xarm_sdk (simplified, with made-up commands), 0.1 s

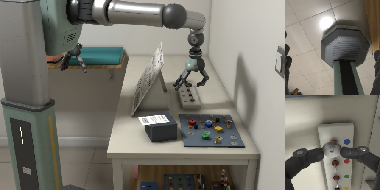R 378 -591 123, 0 -1 -100, -44 90 -1, 21, tips 0 -21 129, 23 86 142, 0 18 130, -23 90 139. L 454 171 90, 0 0 -100, 0 -100 0, 126, tips 0 76 145, 23 -74 147, 0 -74 147, -23 -74 147. Base. Camera -1171 -1075 721, 83 41 -37, 44 -90 -1
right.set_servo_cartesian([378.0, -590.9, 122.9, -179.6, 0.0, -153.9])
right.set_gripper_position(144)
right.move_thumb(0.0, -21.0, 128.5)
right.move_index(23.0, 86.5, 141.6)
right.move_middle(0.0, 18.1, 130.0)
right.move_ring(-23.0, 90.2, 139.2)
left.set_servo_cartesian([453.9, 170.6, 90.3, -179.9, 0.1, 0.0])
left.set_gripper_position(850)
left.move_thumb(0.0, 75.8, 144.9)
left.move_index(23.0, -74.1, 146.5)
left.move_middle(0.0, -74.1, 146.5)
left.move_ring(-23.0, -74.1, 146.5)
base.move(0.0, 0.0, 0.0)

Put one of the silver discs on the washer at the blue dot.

right.set_servo_cartesian([410.7, -573.6, 106.6, -179.4, 0.4, -154.4])
right.set_gripper_position(44)
right.move_thumb(0.0, -18.2, 127.3)
right.move_index(23.0, 90.9, 138.3)
right.move_middle(0.0, 14.5, 128.1)
right.move_ring(-23.0, 90.9, 139.0)
left.set_servo_cartesian([454.1, 170.7, 90.1, -180.0, 0.1, 0.0])
base.move(-0.1, -0.1, 0.0)
